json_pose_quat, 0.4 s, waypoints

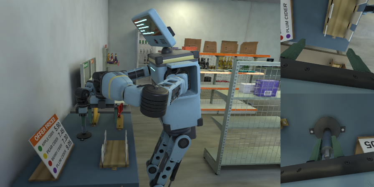R 562 -2 93, 0 0 -100, -16 99 0, 24. L 400 306 251, -1 0 -100, -100 2 1, 110. Base. Camera 313 1137 619, -11 -96 -26, -99 10 4
{"right": {"position": [0.562, -0.002, 0.093], "rotation": [0.001, 0.079, -0.997, -0.001], "gripper": 0.024}, "left": {"position": [0.400, 0.306, 0.251], "rotation": [0.003, 0.702, -0.713, -0.002], "gripper": 0.110}, "base": [0.000, 0.000, 0.000]}

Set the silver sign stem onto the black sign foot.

{"right": {"position": [0.563, -0.002, 0.091], "rotation": [-0.002, -0.348, -0.938, 0.002], "gripper": 0.000}, "left": {"position": [0.401, 0.306, 0.250], "rotation": [0.004, 0.702, -0.712, -0.001]}}
